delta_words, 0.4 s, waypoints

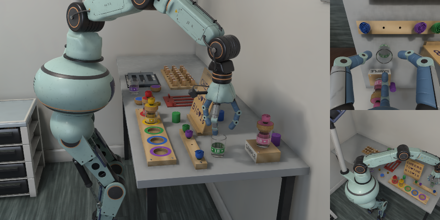R 175 489 1102, 0 100 0, 36 0 93, 68, tips 0 -42 146, 36 21 146, -36 21 146. Base. Camera 594, 0 37 93, 100 -1 0

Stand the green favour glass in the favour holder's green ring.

R right 2 down 35 near 1 tipaway 0 open 1t500500500i500500500m500500500 B500500500
